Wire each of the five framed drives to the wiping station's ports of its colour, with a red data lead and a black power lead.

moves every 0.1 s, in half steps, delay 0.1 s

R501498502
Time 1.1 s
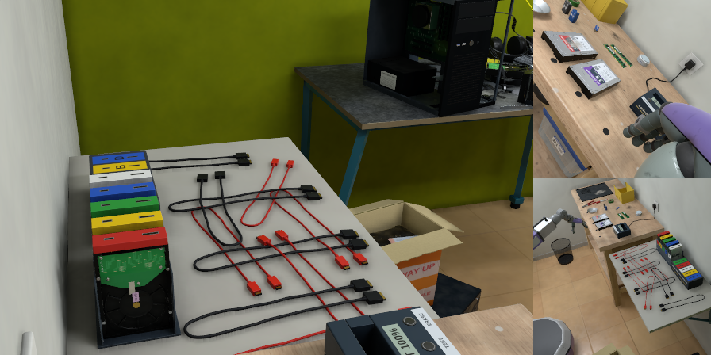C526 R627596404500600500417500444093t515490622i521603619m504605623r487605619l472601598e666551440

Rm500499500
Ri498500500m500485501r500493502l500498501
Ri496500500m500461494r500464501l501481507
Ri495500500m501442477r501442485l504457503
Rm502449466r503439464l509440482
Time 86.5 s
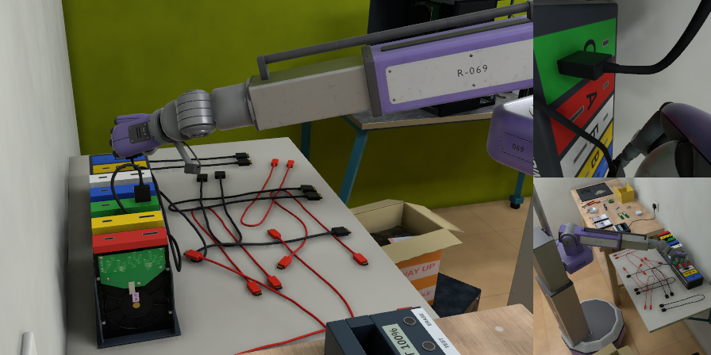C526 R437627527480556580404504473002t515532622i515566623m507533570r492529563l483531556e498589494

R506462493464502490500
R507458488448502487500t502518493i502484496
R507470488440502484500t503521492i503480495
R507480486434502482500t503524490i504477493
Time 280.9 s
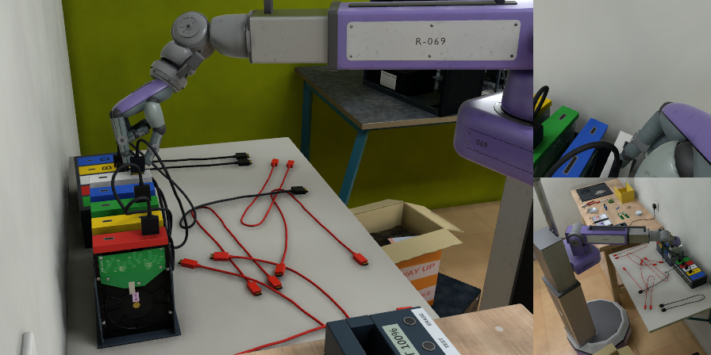C526 R450610481508593463404498474001t514533621i515565623m507533570r492529564l483531557e497563506

R495508498
hold
R497510499
R501510502
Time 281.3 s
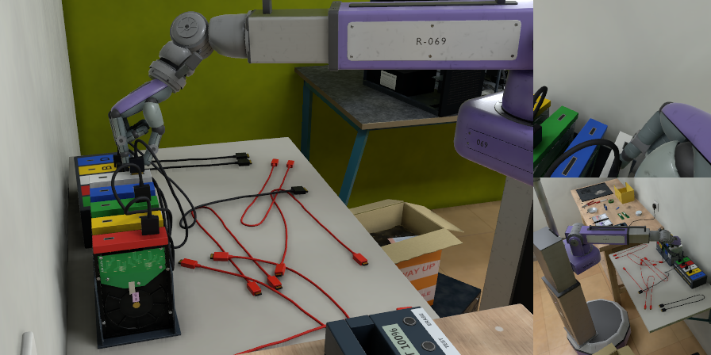C526 R450610481508593463404498474001t514533621i515565623m507533570r492529564l483531557e496564506

R504510503
R503510501
hold
R500512500
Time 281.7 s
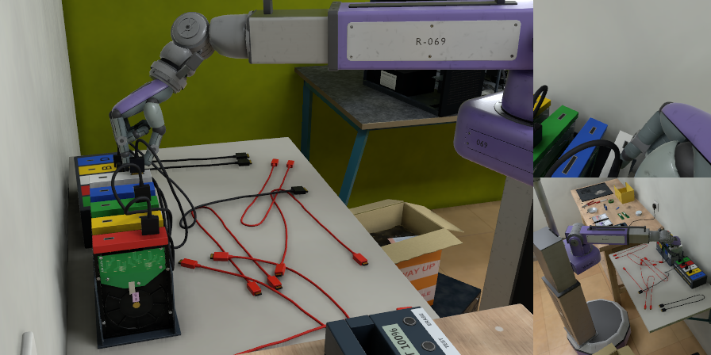C526 R450610481508593463404498474001t515533621i515565623m507533570r492529564l483531557e496564506

hold
hold
R503510501t505537480i508460482
R504510503t505538479i508458481
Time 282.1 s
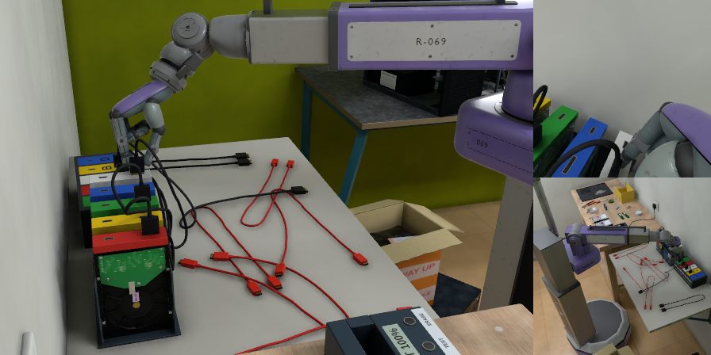C526 R450610481508593463404498474001t515533621i515565623m507533570r492529564l483531557e496564506

R501512502502496499500i508458480
R500512500502490499500
R500512500
R503512501
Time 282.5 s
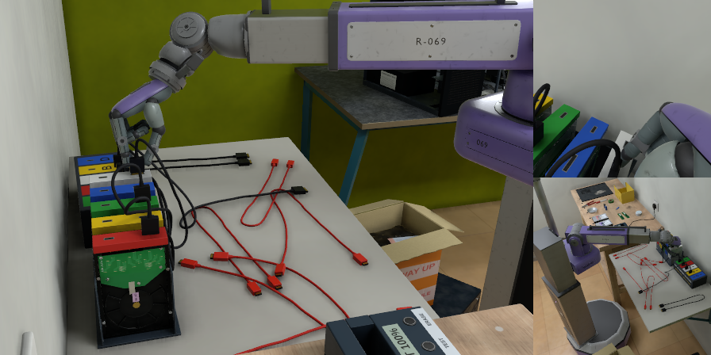C526 R450610481509593464405498470000t515534621i516566623m507533570r492529564l483531557e496564507

R504514503499504498500
R503514501499510498500
R503514501501514497500
R504514498502514499500
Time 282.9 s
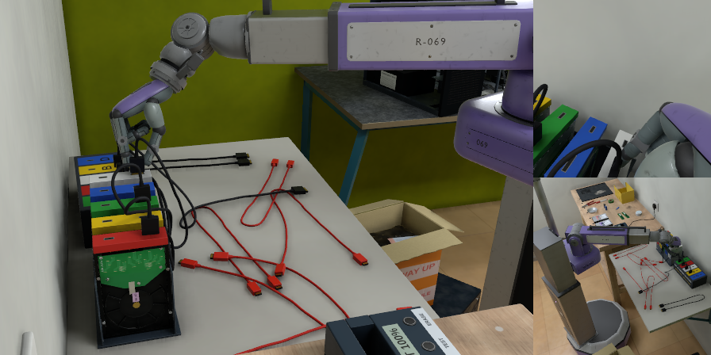C526 R450610482508592463404498473000t515534621i516566623m507533570r492529564l483531557e496564507

R504514498502510499500
hold
R500514500502494499500
R500514500502486499500
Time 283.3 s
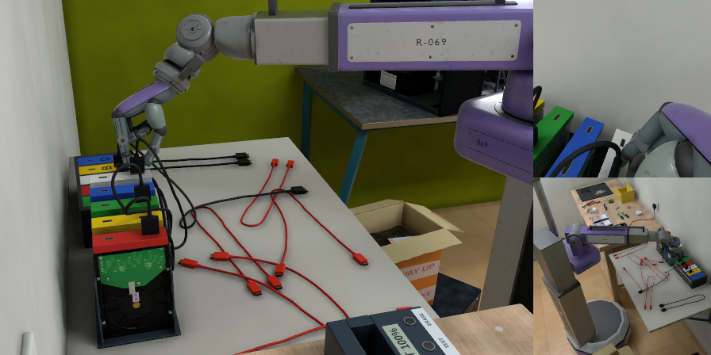C526 R450610482506593463402498479000t514534621i516566623m507533570r492529564l483531557e498564506

R498514501501484497500
R499514498501484497500
R500514500
hold
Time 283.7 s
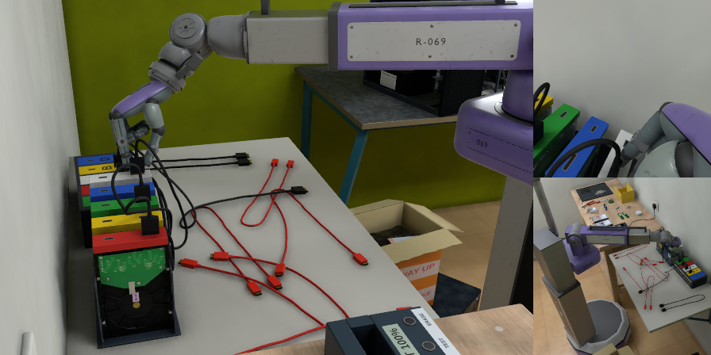C526 R450610482509593463404498471000t515534621i516565623m507533570r492529564l483531557e495564507

R503516501502504499500
R504516498502510499500
R504514498502514499500t505538478
R501516497501514497500
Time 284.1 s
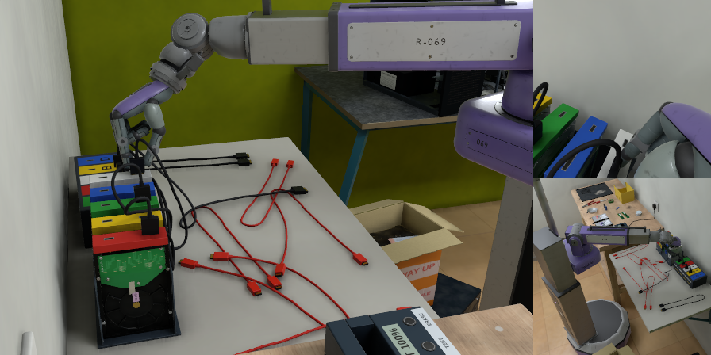C526 R450610482508593463404498473000t515534621i516566623m507533570r492529564l483531557e496564507

R502516499
hold
R502516499502494499500
R500516500502488499500
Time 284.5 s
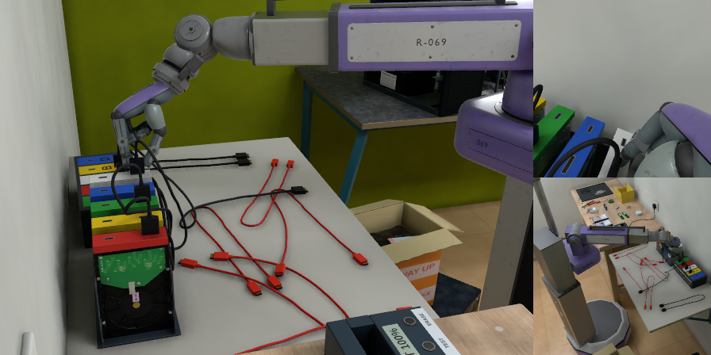C526 R450610482507592463402498478000t516534621i516566623m507533570r492529564l483531557e498564506

hold
hold
hold
Rt505538477i508455478
R500516500t505539476
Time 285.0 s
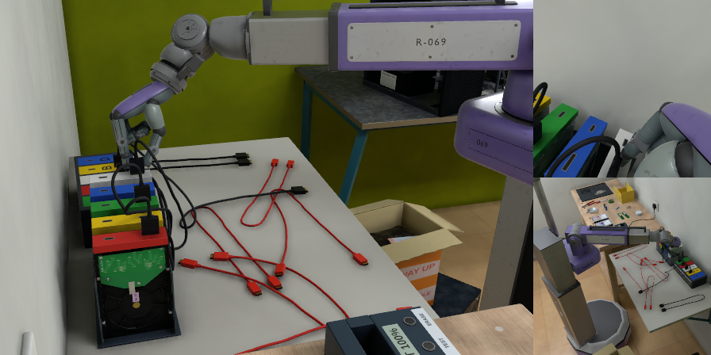C526 R450610482508593463404498473000t516534621i516566623m507533570r492529564l483531557e496564507

R500516500502494499500i508454477
R497516499502488499500
R499518498
R502518499
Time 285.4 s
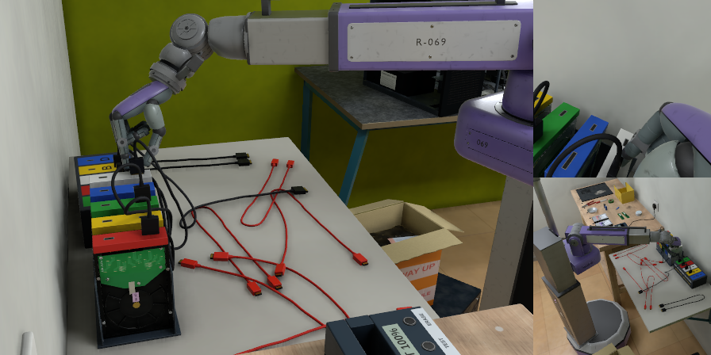C526 R450611482509593464405498470000t517535620i516567623m507533570r492529564l483531557e495565507

R502518499502504499500
R502518499501510497500
R501518497501514497500
R501518497500516500500
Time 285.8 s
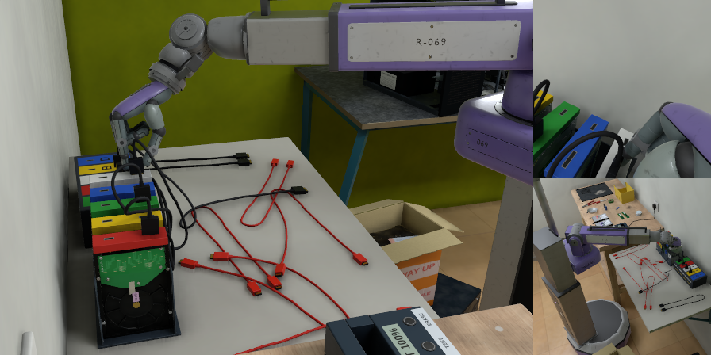C526 R450611482509593463404498471000t518536620i516567623m507533570r492529564l483531557e495565507

R501520497
R501520497502504499500
R499520498501496497500
R498520496501490497500
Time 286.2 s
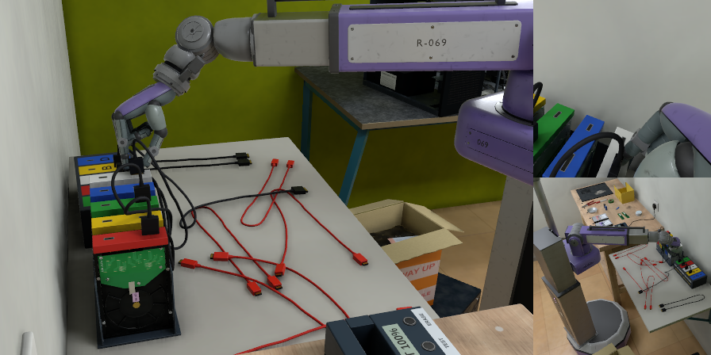C526 R450611482506592462403497478000t517536620i516568623m507533570r492529564l483531557e498565506

R498520496502490499500
hold
hold
hold
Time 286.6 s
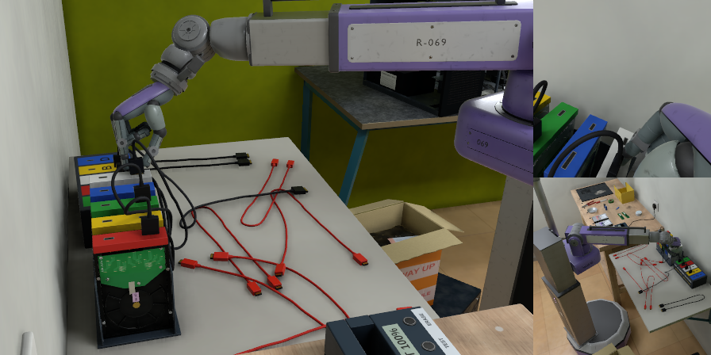C526 R450611482508593463404497473000t518536620i516568623m507533570r492529564l483531557e496565507

R499520498501498497500
R502520499501496497500
R502518499502492499500
R504518498502492499500
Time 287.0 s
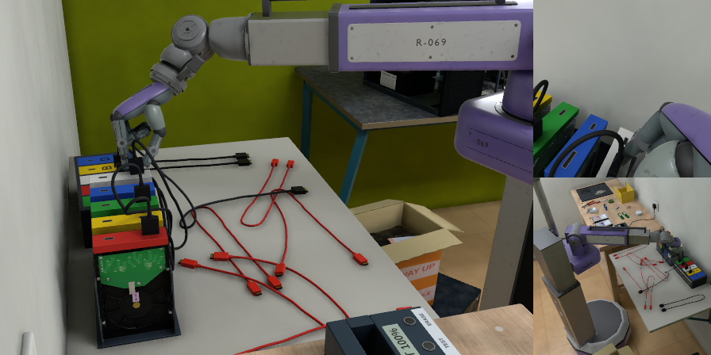C526 R450611482509592463404498471000t518537619i516568623m507533570r492529564l483531557e496565507

R504518498502492499500
hold
R504518498501502497500
R505518497501510497500
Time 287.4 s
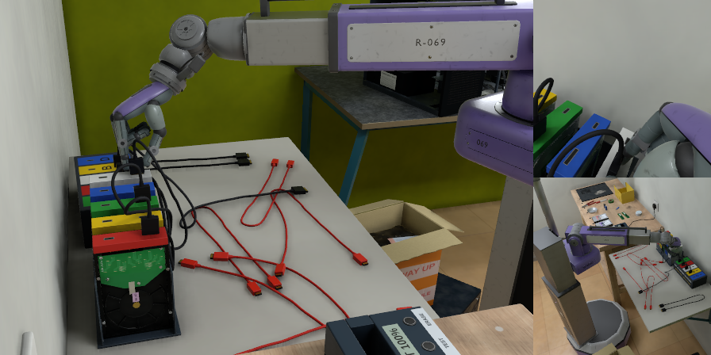C526 R450611482510593463405497468000t518538619i516569623m507533570r492529564l483531557e495565508

R505520497501514497500
R505520497503514496500
R504520498503510496500
R503518496
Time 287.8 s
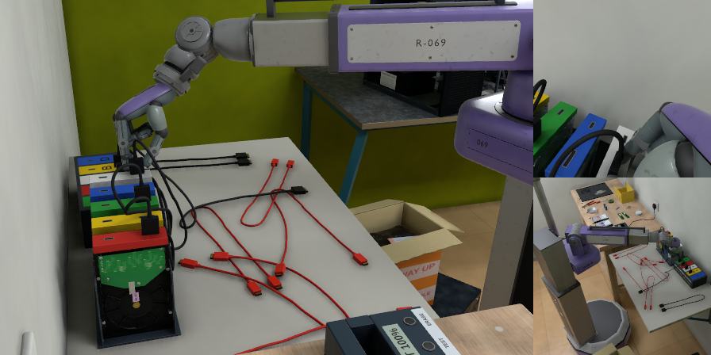C526 R451611482507592463403498476000t518539619i516570623m507533570r492529564l483531557e498565507

R501518497502494499500t504534479
R501520497502488499500
R499520498502486499500
R499520498501486497500
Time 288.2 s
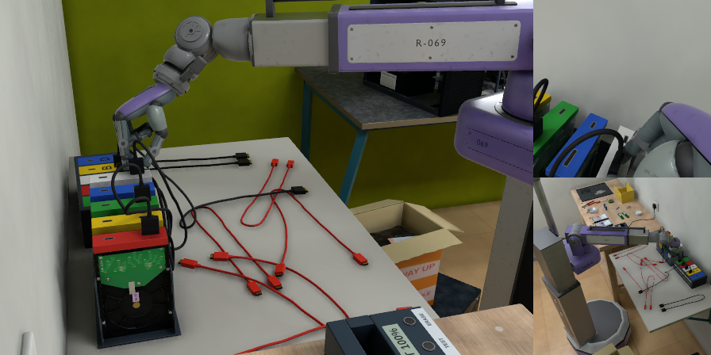C526 R451611482507593463404497474000t518539619i516570623m507533570r492529564l483531557e497565507

R499520498503490496500
hold
R503520496501502497500
R503520496501508497500
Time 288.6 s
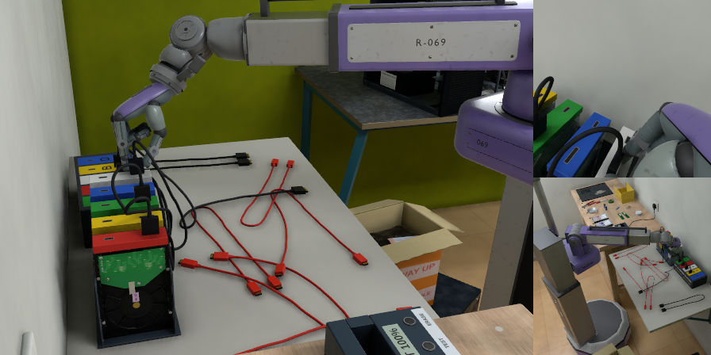C526 R451612482510593464405498468000t519539619i515570623m507533570r492529564l483531557e495565508

hold
hold
hold
R503516496502504499500
R503516496502508499500
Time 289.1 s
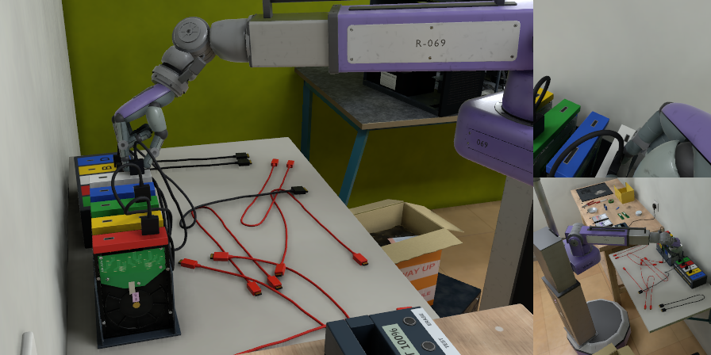C526 R451612482509592463404497471000t518538619i515570623m507533570r492529564l483531557e496566508

R503518496
R503518496
R503518496503494496500
R501518497503488496500
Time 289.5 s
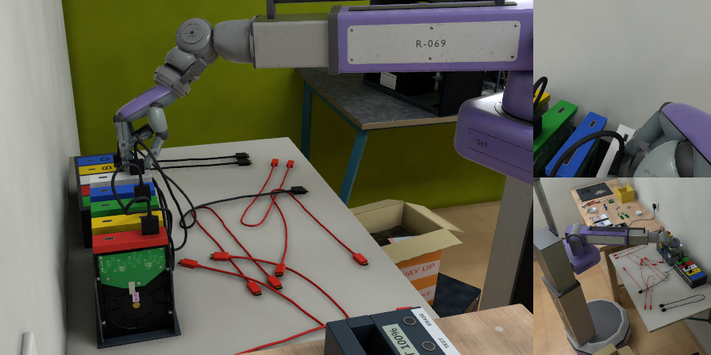C526 R451612482507593463403497475000t518539619i516570623m507533570r492529564l483531557e498566507

hold
R503518496501498497500
R503518496501502497500
hold
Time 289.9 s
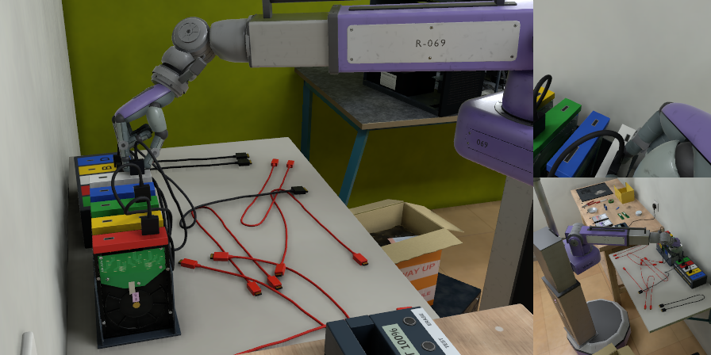C526 R451612482509593463404497471000t518539619i515570623m507533570r492529564l483531557e496566508

hold
R501512497t502527486i506461486
R499508498t500510496i501486498r500500499l501500500
R498506496t500499500i500501500r500500501l500500501
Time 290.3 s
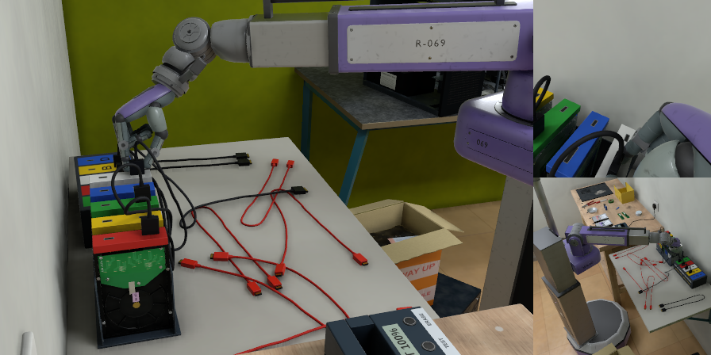C526 R451612482508592463404497471000t518538619i515570623m507533570r492529564l483531557e497566508

R496504497r499500500l500500501
R496502497i500501500r500500499l500500501
R496498497t500501499i500501500r500500499l501500500
R497496499t500500499i500503500l501500500
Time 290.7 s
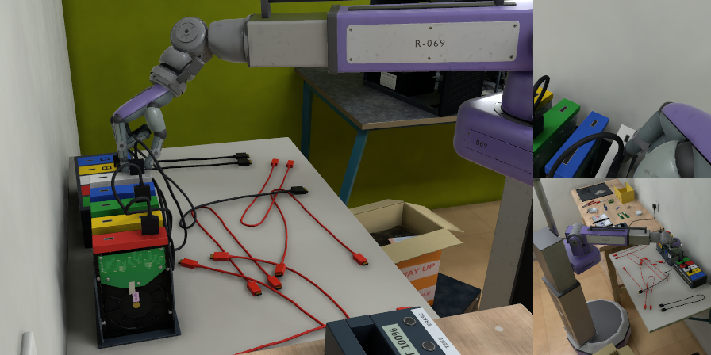C526 R450612482509593463404498471003t518534620i515571623m507532570r492528565l482531557e496566508

Rt499493500i500506500m500500504r500500503l500500503
Rt498489501i500503500m500501507r500499505l500499506
Rt497488502i500501500m499502512r499502509l500501507
R502494499t498494502i500498500l500501505
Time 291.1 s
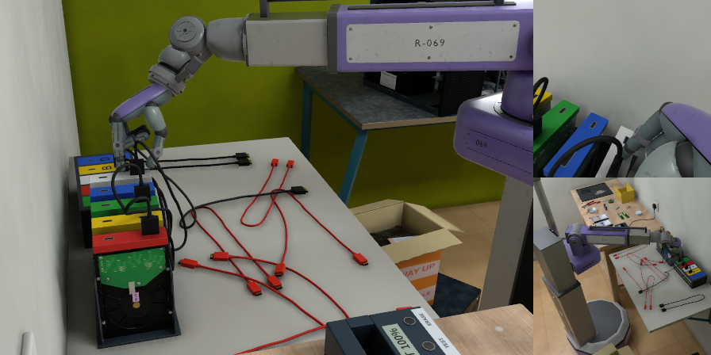C526 R450612482510593464404499471014t517526620i515576623m507533575r492528569l482530561e495565507

R501488502t499499501i500497500m500502506r500501504l500502508
R500476504m500502504r500501503
R500466509r500501503
R499450512m500501503r500501502
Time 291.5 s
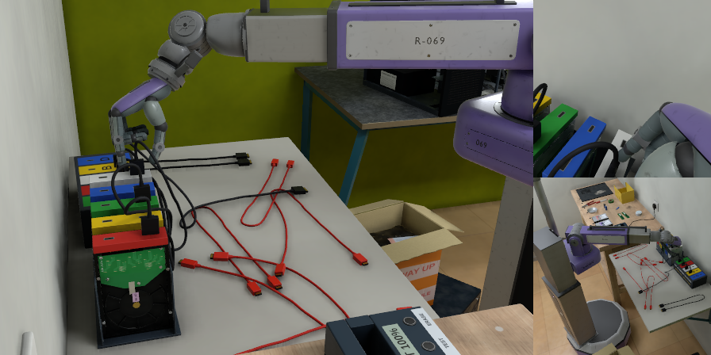C526 R450610482510593464404499471017t515522622i515573623m507535583r492530575l482532568e495563508

R498442514r500501502l500501502
R498456510m500501502
hold
hold
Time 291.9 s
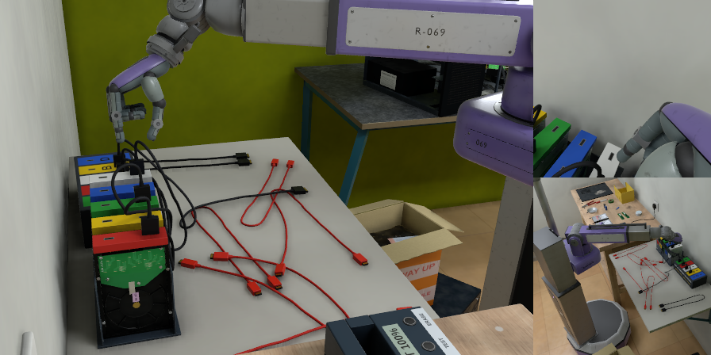C526 R449600485509593464404498471017t515523622i515573623m507536586r492531578l482532570e495555510

hold
R502478486503500501500t500503500i500493499
R504458465508500503500t500505500i500492499
R507458430518498505500
